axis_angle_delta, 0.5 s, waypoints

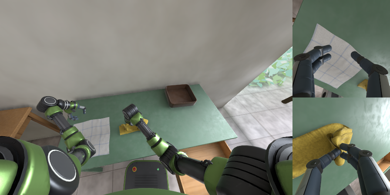R 433 54 884, 11 -48 -87, 2 -88 48, 0, tips 0 -10 146, 12 5 147, -12 3 147. L 474 523 941, 0 0 -100, 71 -71 0, 45, tips 0 32 145, 12 -30 146, -12 -31 146. Base. Head 0 52. Camera 109 3 1636, 62 0 -79, 0 -100 0

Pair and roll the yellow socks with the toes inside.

right position: 0.5 1.7 -2.7; rotation: -0.80 0.16 0.58 17.5; thumb: 0.0 1.2 -0.5; index: 0.0 -1.0 -0.5; middle: 0.0 -0.9 -0.5
left position: 0.0 0.0 0.0; gripper: 4.5; thumb: 0.0 0.0 0.0; index: 0.0 -0.1 0.0; middle: 0.0 0.0 0.0
base: 0.0 0.0 0.0
